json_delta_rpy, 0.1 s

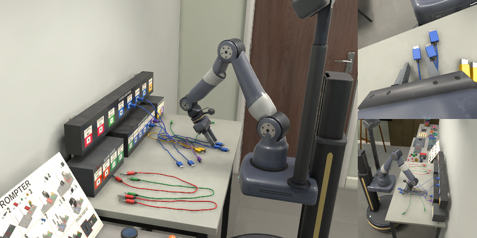R 327 -144 16, -58 1 -81, 2 100 -1, 42. Base. Camera 92 1609 758, 21 -92 -34, -97 -24 3

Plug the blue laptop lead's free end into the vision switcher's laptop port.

{"arm": {"position": {"x": -1.4, "y": 0.6, "z": -0.4}, "grip": 0.26}}
